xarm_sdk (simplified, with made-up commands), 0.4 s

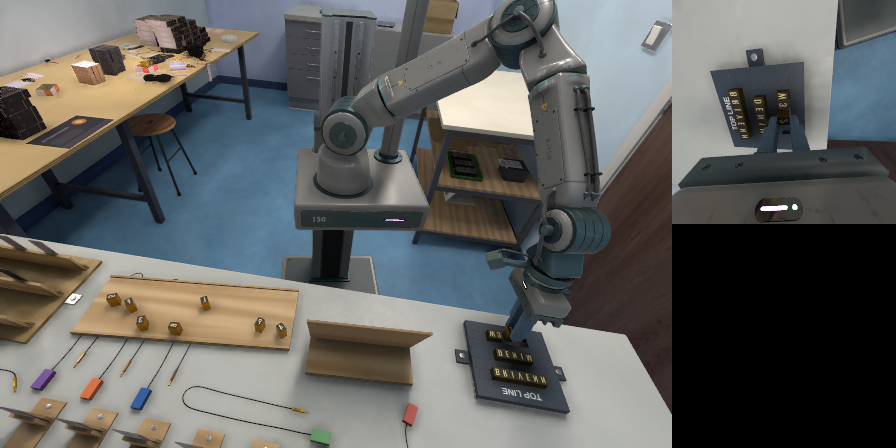R 497 298 854, 17 -4 -99, -96 20 -17, 16. Base. Camera 793 -91 1381, -74 8 -66, 6 100 6
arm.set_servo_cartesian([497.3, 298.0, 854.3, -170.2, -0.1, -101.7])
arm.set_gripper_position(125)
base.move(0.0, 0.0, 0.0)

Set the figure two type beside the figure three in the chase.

arm.set_servo_cartesian([494.3, 296.8, 843.4, -171.3, -0.5, -101.7])
arm.set_gripper_position(2)
